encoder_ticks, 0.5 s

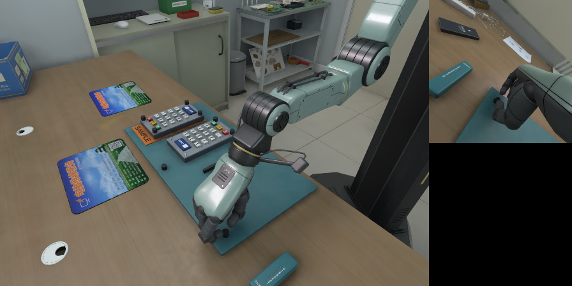R joints -33 23 72 1 -58 -3, 618 382 27, 0 0 -100, 81 58 0, 7, tips 22 38 129, 24 75 131, 8 52 90, -13 48 80. Torso joints 660. Base. Camera 656 705 522, -6 -78 -62, -100 9 -2
1669,2311,2863,2065,1390,2015,7,22,38,129,24,75,131,8,52,90,-13,48,80,660,0,0,2048

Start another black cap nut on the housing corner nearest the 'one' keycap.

1669,2314,2939,2064,1310,2017,7,22,38,129,25,75,131,8,52,90,-13,48,80,618,0,0,2048
